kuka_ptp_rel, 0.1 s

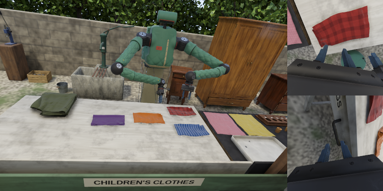R joints 65 30 -114 125 15 -87 22, 541 -11 779, 60 0 -80, 80 -2 60, 34. L joints 67 48 -83 117 64 -87 41, 688 181 929, 14 3 -99, -46 -88 -9, 46. Torso joints 763. Base. Camera 1838 -406 1565, -86 14 -48, 9 99 12

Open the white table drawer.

R: PTP_REL {A1 -0.07, A2 -0.03, A3 -0.16, A4 -0.52, A5 -0.25, A6 0.81, A7 -0.34}
L: PTP_REL {A1 -0.26, A2 -0.78, A3 0.51, A4 -1.36, A5 0.86, A6 -0.50, A7 2.49}
L: GRIP(49.2)
